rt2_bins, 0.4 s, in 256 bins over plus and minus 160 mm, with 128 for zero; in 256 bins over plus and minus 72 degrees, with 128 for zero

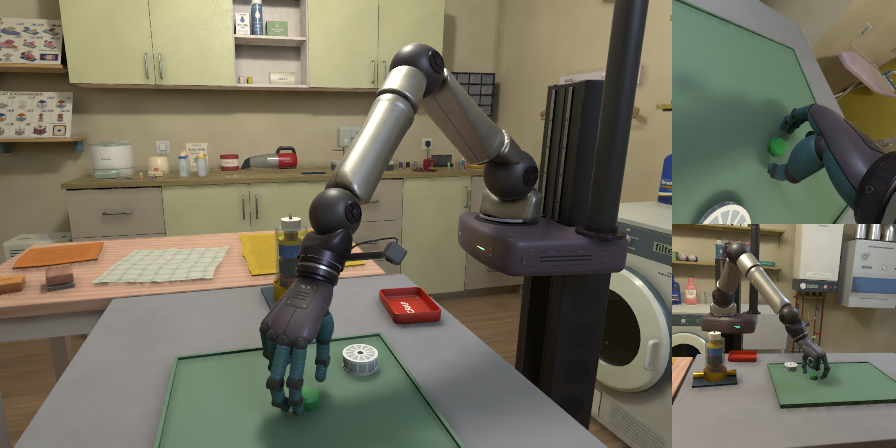R 539 437 855, 0 1 -100, 54 84 0, 58, tips 15 11 124, 23 83 126, 6 84 125, -10 40 66, -21 40 59. Base. Camera 549 941 1187, -9 -97 -22, -100 10 0

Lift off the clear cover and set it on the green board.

0 130 89 175 128 128 118 102 128 128 128 128 128 128 128 128 128 128 128 128 128 128 128 128 128 128
